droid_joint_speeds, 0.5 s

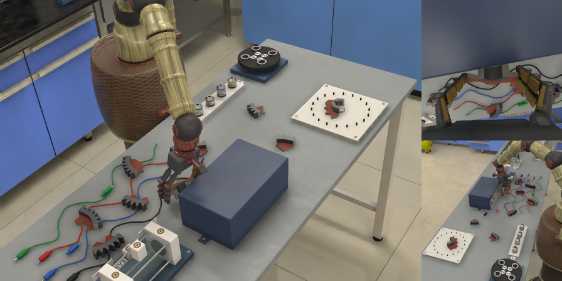R joints 15 46 22 66 -10 57 160, 664 -205 59, -22 -9 -97, 20 -98 4, 115. Torso joints 403. Base. Camera 1887 -788 1304, -68 40 -62, 55 83 -7

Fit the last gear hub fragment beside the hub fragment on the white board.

[-0.06, -0.53, 0.21, 0.53, 0.11, -0.54, -0.58, 0.15, 0.000, 0.000, 0.000, 0.000]
